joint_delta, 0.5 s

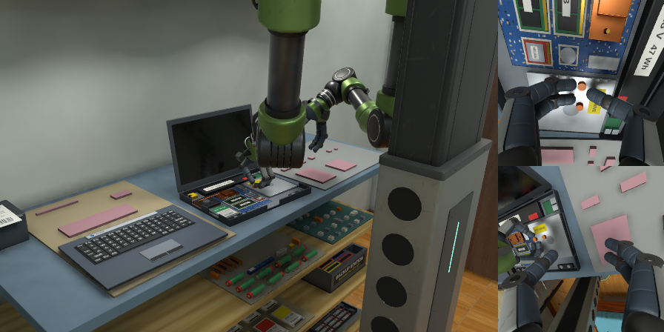R joints 38 -5 110 60 -112 85, 411 -313 970, 19 25 -95, -24 -92 -30, 70, tips 0 -44 146, 12 43 147, -12 43 147. L joints -49 13 77 -30 -62 -127, 456 -133 867, 0 0 -100, 100 -7 0, 13, tips 0 16 130, 12 -14 130, -12 -14 130. Torso joints 748. Base. Camera -419 865 1441, 63 -69 -36, -74 -68 2

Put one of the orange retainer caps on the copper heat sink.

R500500500500500500501t500500500i500500500m500500500 L500501497499502502490t500495500i500505500m500505500 B500500500
